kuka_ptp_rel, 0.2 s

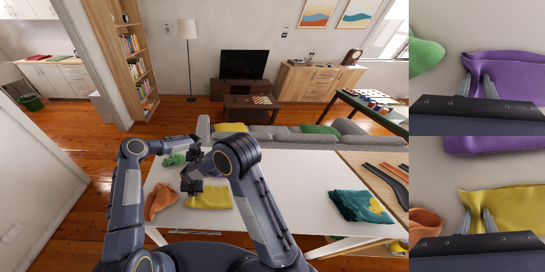R joints -45 62 -9 97 -19 32 56, 401 84 868, 7 1 -100, 1 -100 0, 26. L joints 8 70 36 70 -61 66 45, 580 86 868, 0 0 -100, 1 -100 0, 26. Torso joints 574. Base. Camera 56 6 1596, 75 4 -66, 5 -100 0

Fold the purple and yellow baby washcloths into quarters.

R: PTP_REL {A1 0.06, A2 0.00, A3 0.02, A4 0.03, A5 0.00, A6 -0.09, A7 -0.04}
R: GRIP(19.3)
L: PTP_REL {A1 -0.01, A2 0.03, A3 -0.03, A4 0.00, A5 -0.04, A6 -0.09, A7 0.06}
L: GRIP(19.1)
